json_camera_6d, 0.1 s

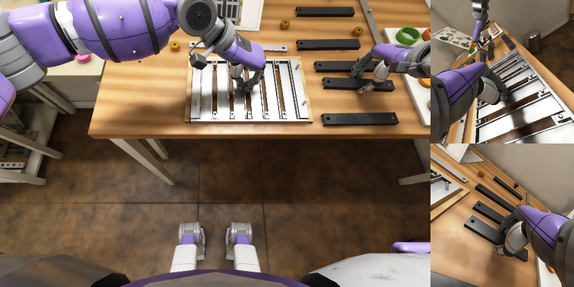R 380 -162 511, 0 36 93, 5 -93 36, 38, tips 15 21 125, 23 73 126, 6 73 125, -10 40 66. L 75 -147 499, 4 37 93, -100 8 1, 0, tips 14 -42 124, 23 -52 125, 6 -53 124, -10 -43 56. Base. Head 0 69. Camera 436, 0 -36 -93
{"right": {"position": [0.380, -0.162, 0.511], "rotation": [-0.999, -0.045, 0.020, 0.049, -0.931, 0.362], "gripper": 0.038, "thumb": [0.015, 0.021, 0.125], "index": [0.023, 0.073, 0.126], "middle": [0.006, 0.073, 0.125], "ring": [-0.010, 0.040, 0.066]}, "left": {"position": [0.075, -0.147, 0.499], "rotation": [0.066, 0.925, -0.374, -0.997, 0.075, 0.009], "gripper": 0.000, "thumb": [0.014, -0.042, 0.124], "index": [0.023, -0.052, 0.125], "middle": [0.006, -0.053, 0.124], "ring": [-0.010, -0.043, 0.056]}, "base": [0.000, 0.000, 0.000], "head": [-0.001, 1.200]}

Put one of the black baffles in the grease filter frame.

{"right": {"position": [0.380, -0.163, 0.512], "rotation": [-0.999, -0.045, 0.020, 0.049, -0.931, 0.362], "gripper": 0.027, "thumb": [0.015, 0.028, 0.125], "index": [0.023, 0.067, 0.126], "middle": [0.006, 0.068, 0.125], "ring": [-0.010, 0.040, 0.065]}, "left": {"position": [0.074, -0.146, 0.502], "rotation": [0.068, 0.924, -0.377, -0.997, 0.074, 0.003], "gripper": 0.000, "thumb": [0.015, -0.053, 0.120], "index": [0.022, -0.046, 0.123], "middle": [0.006, -0.049, 0.122], "ring": [-0.010, -0.043, 0.056]}, "base": [0.000, 0.000, 0.000], "head": [-0.001, 1.200]}
